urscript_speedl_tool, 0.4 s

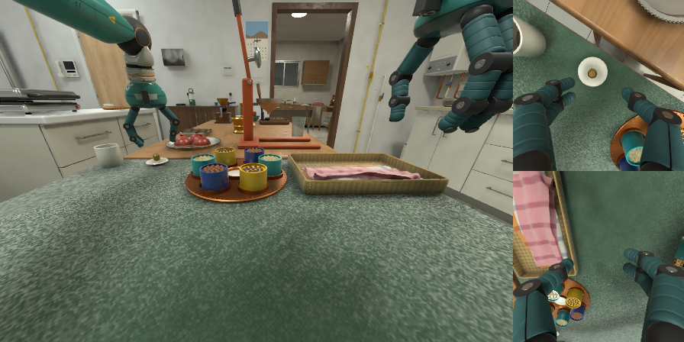R 217 15 234, 0 100 0, 1 0 -100, 71, tips 0 -45 145, 12 44 146, -12 44 147. L -289 101 498, -7 99 15, 89 -1 47, 66, tips 0 42 145, 12 -41 147, -12 -41 146. Base. Head 0 22. Camera 183, 0 38 93, 100 0 0

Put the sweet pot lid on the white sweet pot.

speedl(in_tool([0.000, 0.000, 0.000, 0.00, 0.00, 0.00]), a=5) # right
rq_move(110) # right
set_thumb([0.000, 0.000, 0.000]) # right
set_index([0.000, 0.000, 0.000]) # right
set_middle([0.000, 0.000, 0.000]) # right
speedl(in_tool([0.030, -0.022, 0.044, 0.01, -0.01, -0.06]), a=5) # left
rq_move(122) # left
set_thumb([0.000, 0.000, 0.000]) # left
set_index([0.000, 0.000, 0.000]) # left
set_middle([0.000, 0.000, 0.000]) # left
set_base([0.000, 0.000, 0.000])
set_head([0.00, 0.00])
